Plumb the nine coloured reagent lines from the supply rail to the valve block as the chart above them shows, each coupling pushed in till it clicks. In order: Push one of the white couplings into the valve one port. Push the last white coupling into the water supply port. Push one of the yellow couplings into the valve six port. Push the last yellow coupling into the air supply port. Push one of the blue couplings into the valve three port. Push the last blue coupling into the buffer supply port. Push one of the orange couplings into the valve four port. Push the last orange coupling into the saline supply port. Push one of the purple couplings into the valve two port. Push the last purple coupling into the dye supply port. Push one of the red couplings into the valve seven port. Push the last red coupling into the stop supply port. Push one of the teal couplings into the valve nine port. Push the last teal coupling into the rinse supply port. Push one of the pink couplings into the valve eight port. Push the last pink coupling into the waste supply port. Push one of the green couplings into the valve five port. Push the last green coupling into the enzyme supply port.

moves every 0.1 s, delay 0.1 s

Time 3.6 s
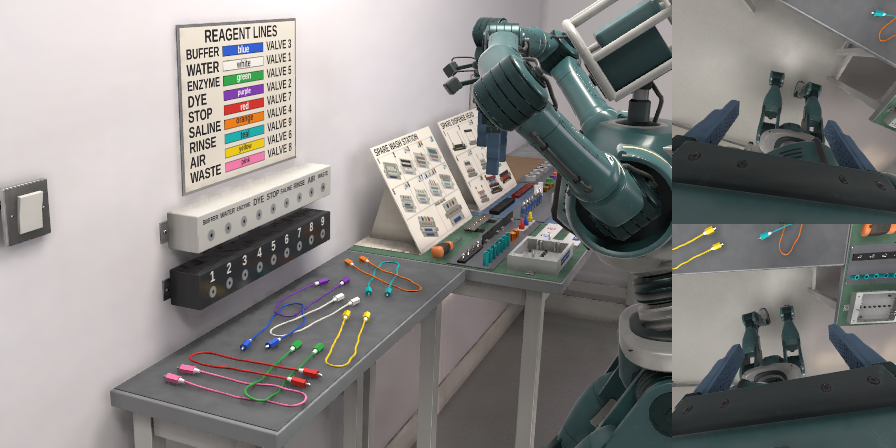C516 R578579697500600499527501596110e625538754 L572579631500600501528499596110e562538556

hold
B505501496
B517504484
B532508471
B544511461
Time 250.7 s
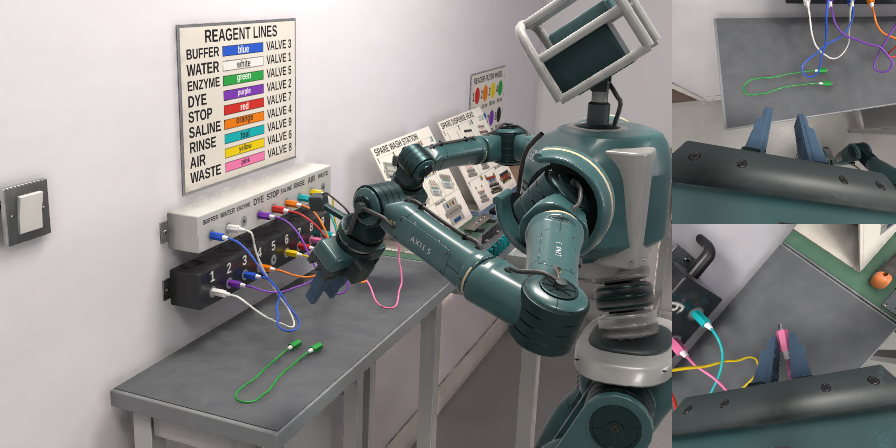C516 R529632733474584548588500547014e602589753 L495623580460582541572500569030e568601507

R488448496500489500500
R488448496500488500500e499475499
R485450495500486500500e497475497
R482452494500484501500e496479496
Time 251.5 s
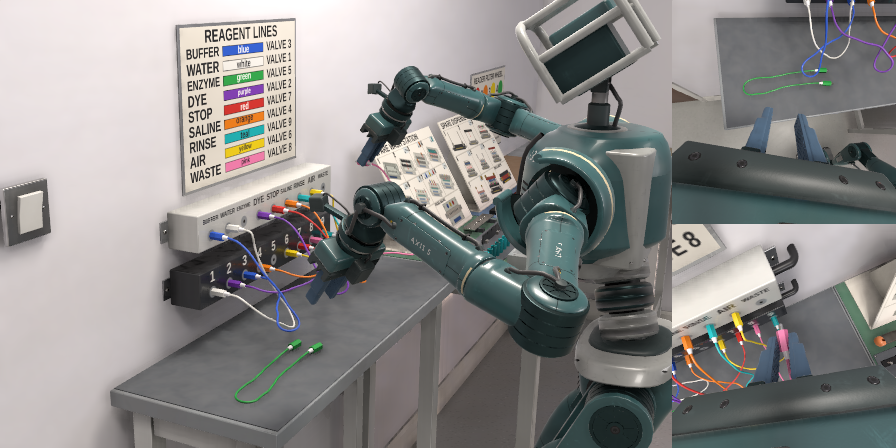C516 R515596728455584532558500581014e599574751 L495623580460582541572500569030e568602507

R481522499500488501500
R483530501500493500500
R486530504500496500500
R489524505
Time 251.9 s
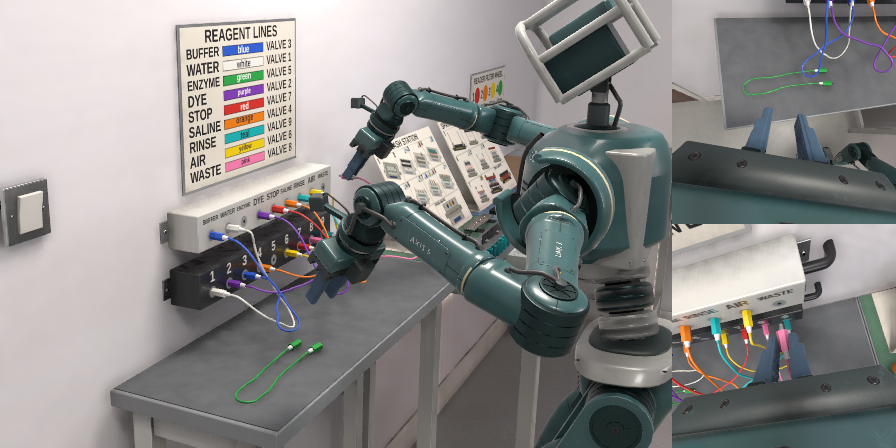C516 R507607727451584524544500590014e597579751 L495623580460582541572500569030e568602507

R493516505
R495509503
R497504501
hold
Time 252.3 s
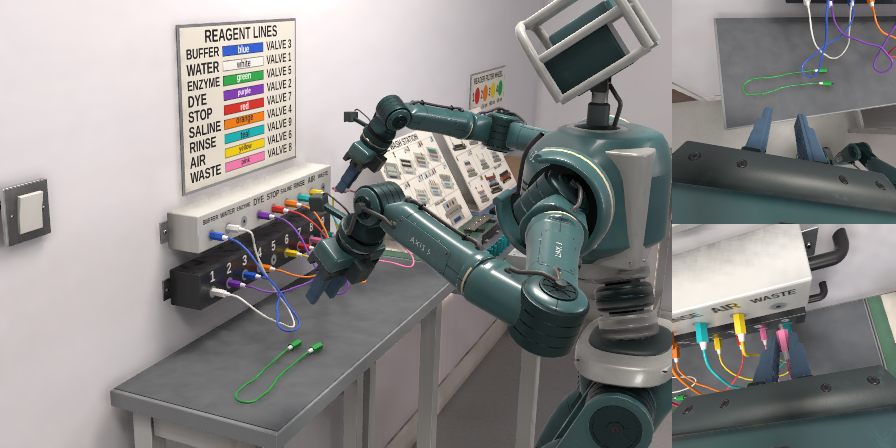C516 R503613729450583524544500590014e596583750 L495623580460582541572500569030e568602507

hold
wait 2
R497499503
R493499505500501500500
R491500505
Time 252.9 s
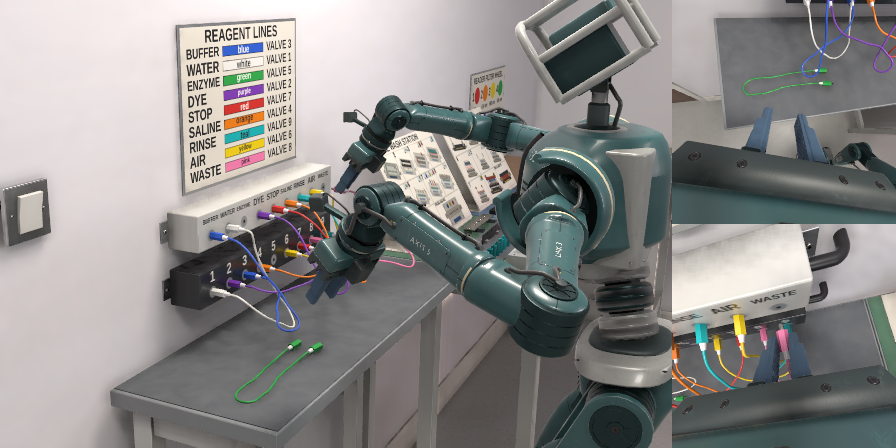C516 R503613730450583524544500590014e596583750 L495623580460582541572500569030e568602507

R490500506e494495496
R491500506
R492499504
R492499504
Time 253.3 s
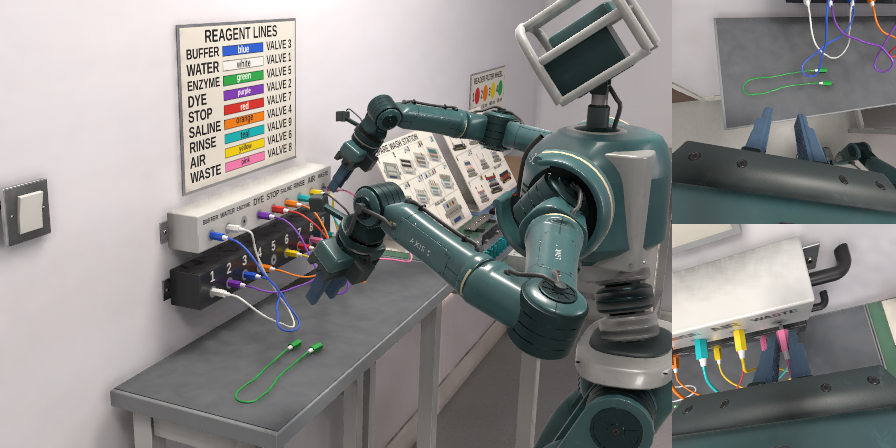C516 R499613732451583524544500590014e594582749 L495623580460582541572500569030e568602507

R491499505
R491500506
R490500506
hold
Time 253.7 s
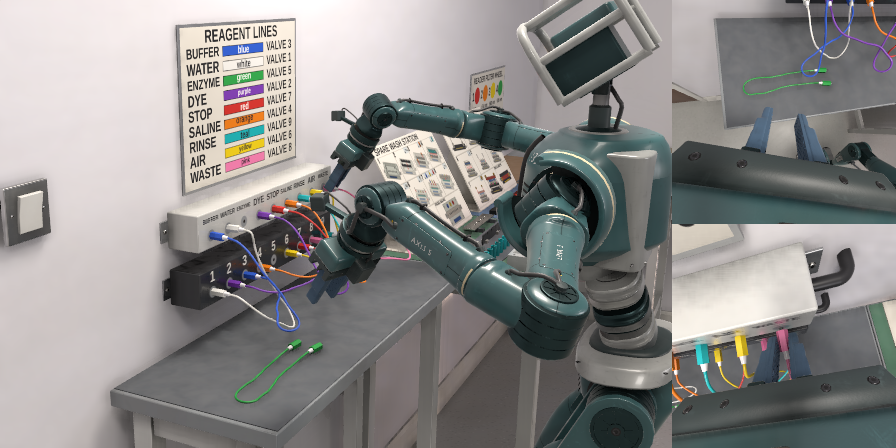C516 R497613733452585523544500590014e592582747 L495622580460582541572500569030e568602507

hold
hold
R498500502
R502500500
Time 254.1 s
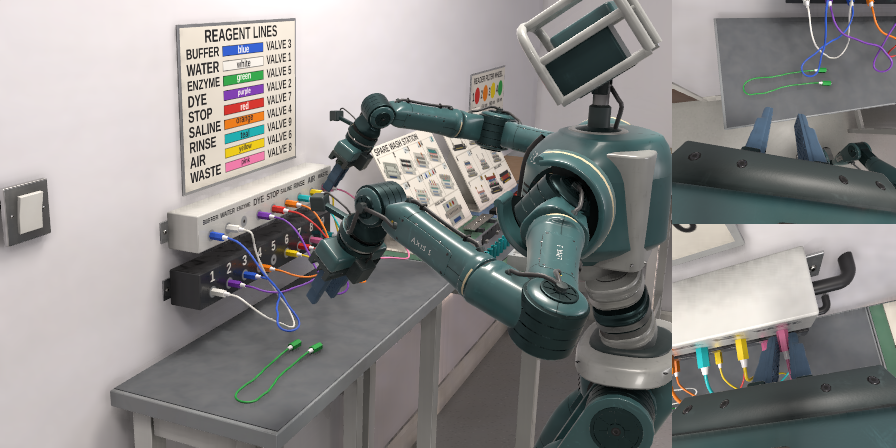C516 R496613733452584524544500590014e591582747 L495622580460582541572500569030e568602507

hold
R502499499
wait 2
R501500500
hold
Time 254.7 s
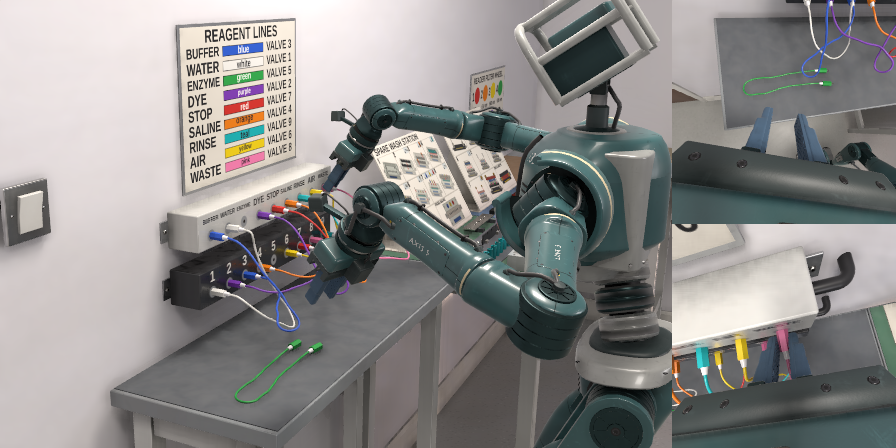C516 R496613733450583524544500590014e592582748 L495623580460582541572500569030e568602507

hold
hold
R500500500500500500500
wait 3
R500500500500500500517
hold
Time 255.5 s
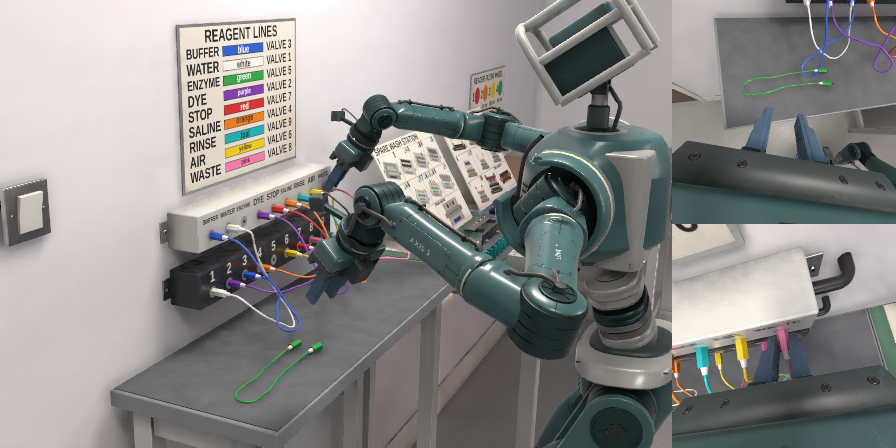C516 R496613733450583524544500590014e592582748 L495623580460582541572500569030e568602507

hold
hold
R501499500 L500500501
R503497499 L502499503499503499500
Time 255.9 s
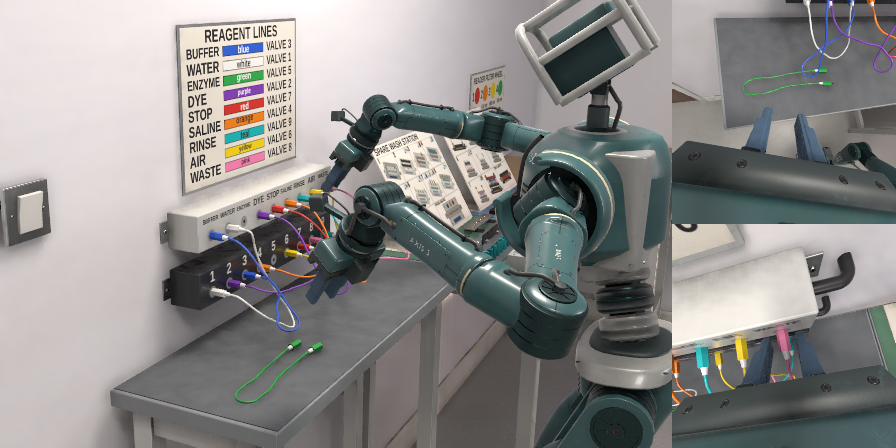C516 R496613733450583524544500590031e592582748 L495623580460582541572500569030e568602507

R506494497500500499500 L504498507498507499500
R510489495 L505498512498512498500
R515486493 L507498516498516497500
R523486493 L509498521498521497500
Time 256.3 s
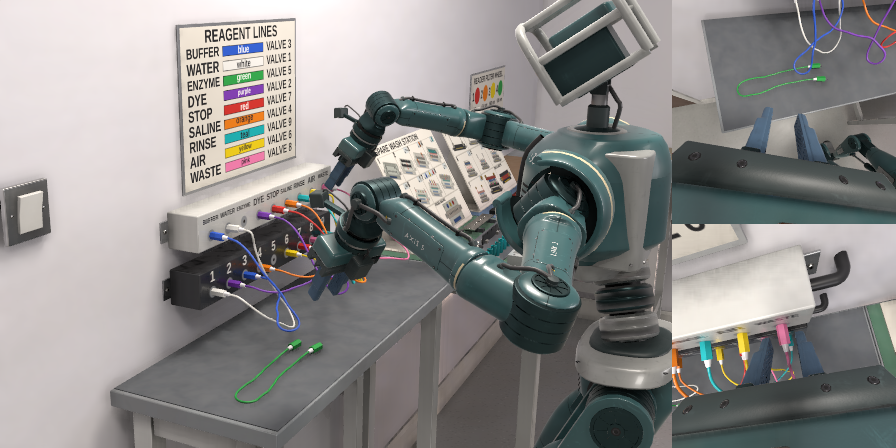C516 R499610732451584524544500590031e593581748 L496622583466584543579500561030e565600507

R530488494500499500500 L509500526499524497500
R536493499500498500500 L507504528500525497500
R541500505500496500500 L504507529502526498500
R545507511500494500500e546506518 L501510530503526498500
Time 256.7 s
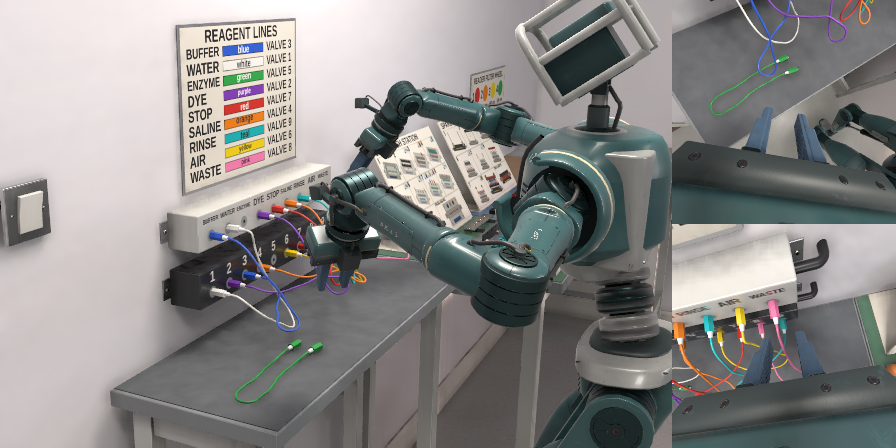C516 R512605730450583524543500590031e602580753 L500623594488586550595497530030e555592510

R548511516500494500500e555507517 L499514531504525499500
R548513519500494500500e559507513 L495518532506524499500
R548514519500493499500 L492521533508524499500
R548514519500493499500 L490525534509523500500
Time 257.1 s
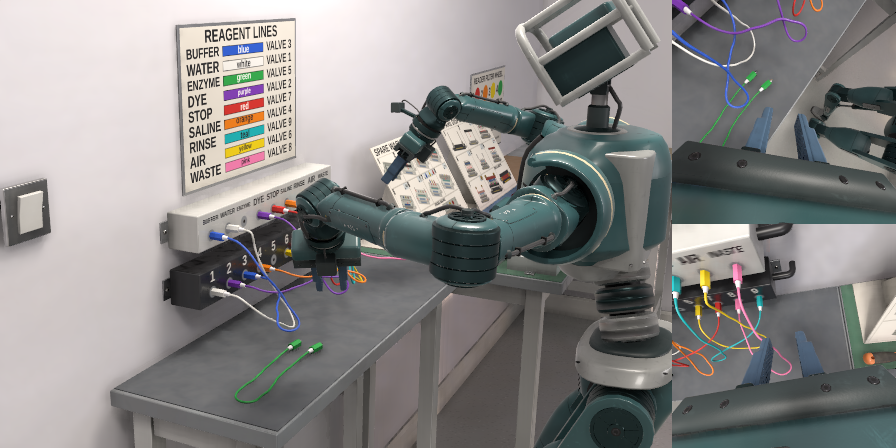C516 R532609736447583520535500594031e625583761 L500629608512582556599493490030e540581518

R548514519499493500500 L489528533510522501500
R548513519499493500500 L488530530510520501500
R548512519500493500500 L489531526509516501500
R548512519500494500500 L491530519506511501500e481521526
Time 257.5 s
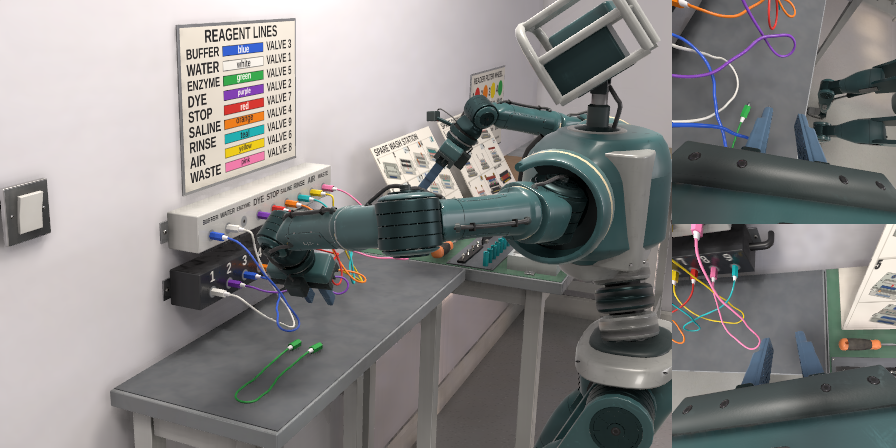C516 R554615745445583513524500597031e655585759 L495641623533573560590496456030e524579534

R547512519500494500500 L494526512504507501500e488521518
R542511517500494500500 L497519506503504500500
R534509514500495500500 L499511502501501500500
R524507510500497500500
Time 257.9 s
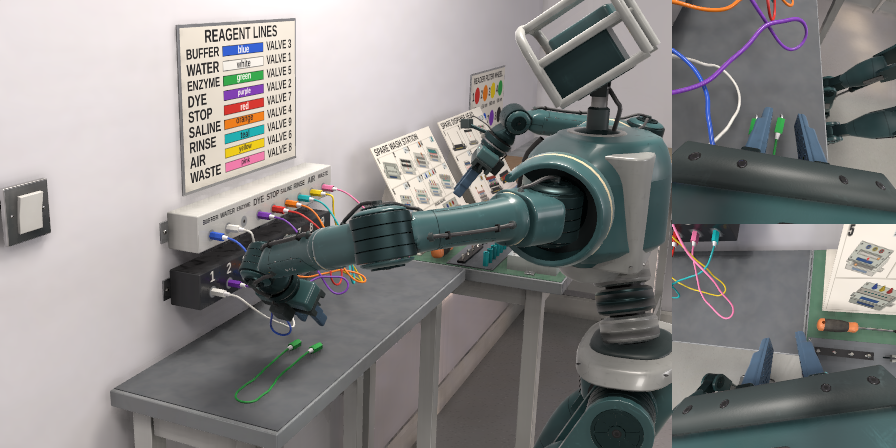C516 R574620753444582508515500599031e680585748 L493652630541568561583500444030e517587544

R515505506500498499500 L500502499
R507502503
hold
hold
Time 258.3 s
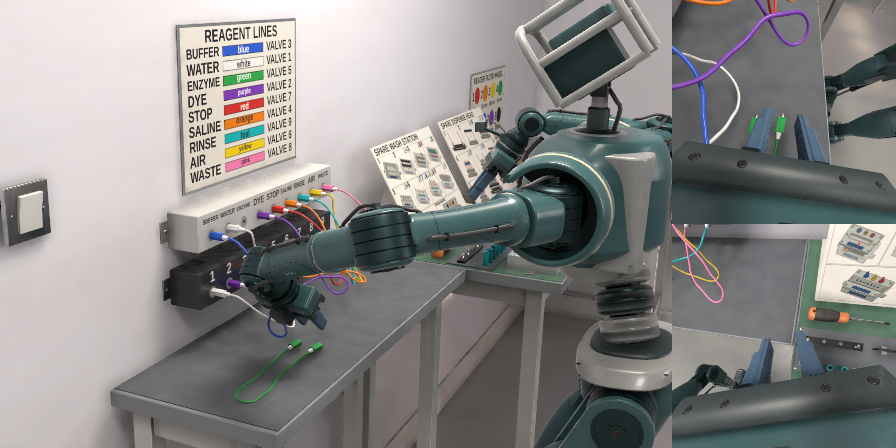C516 R582622756444582506511500599031e687584742 L493654630541568561583500445030e517588544

L500504500500501500500
L500510501
L501517501500502500500
L502521501500503500500
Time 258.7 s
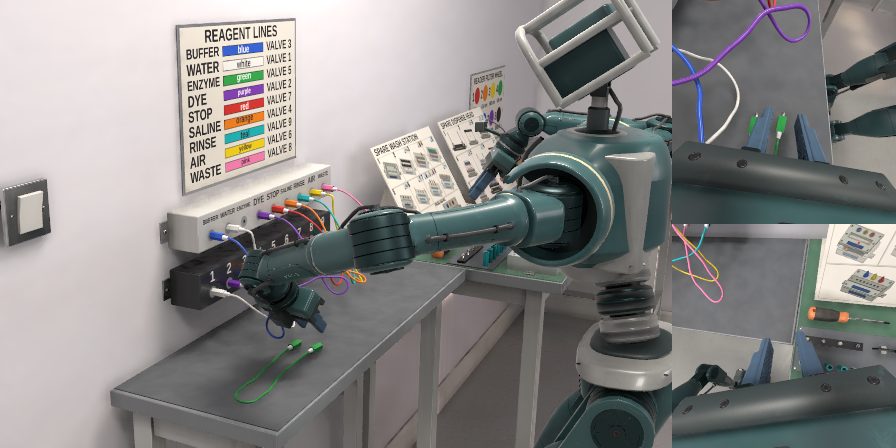C516 R582622757444583506511500599031e687584742 L492656630541568560583500444030e517589545

L501519501
L500516500500501501500
L500512500
L500508500500500500500
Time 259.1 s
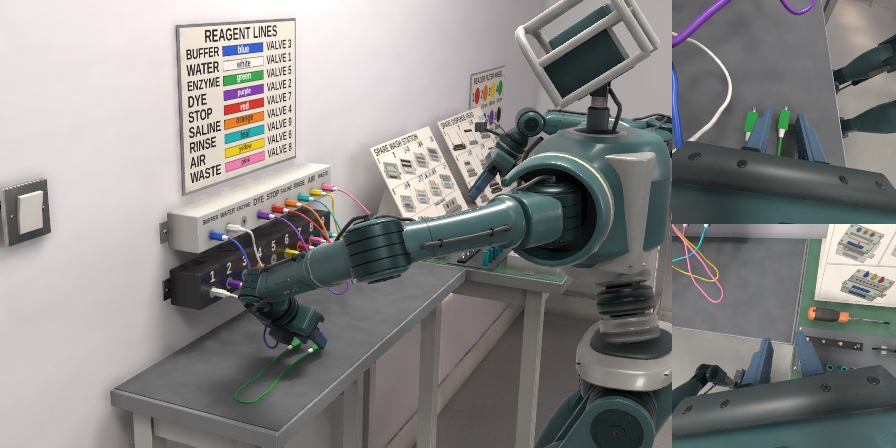C516 R582622757444583506511500599031e687584743 L493664630543568559581500441030e516593547

Le501506500
hold
hold
hold
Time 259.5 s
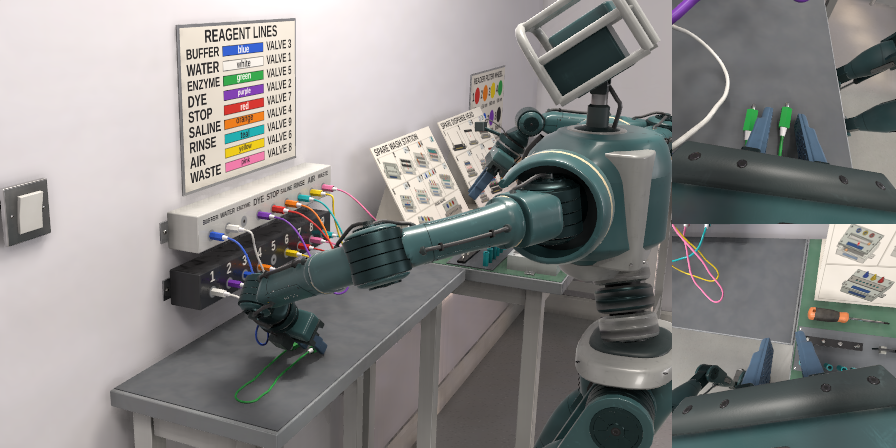C516 R582622757444583506511500599031e687583742 L493666630543568559581500441030e516595548

L500500500500500500470
hold
hold
hold
